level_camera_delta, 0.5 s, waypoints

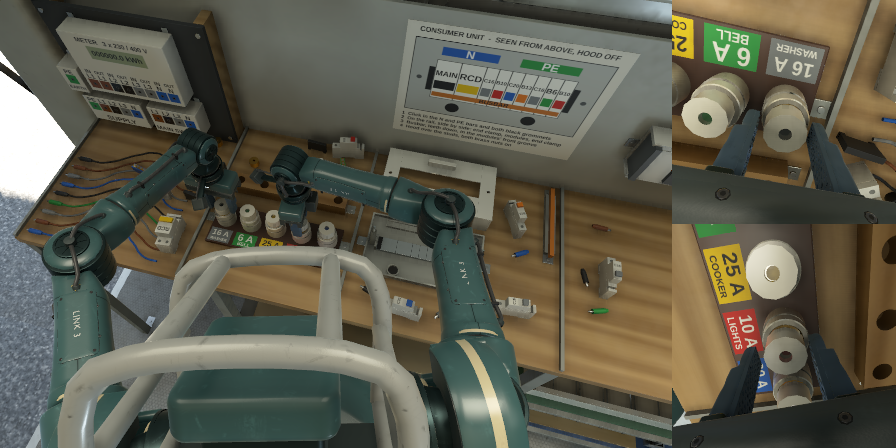R -91 867 518, 1 100 1, 17 -1 98, 44. L -276 872 568, 0 100 0, -96 0 27, 44. Base. Camera 943, -1 86 51, 100 1 0

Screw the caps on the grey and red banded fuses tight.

R500500500500432500500 L500500500
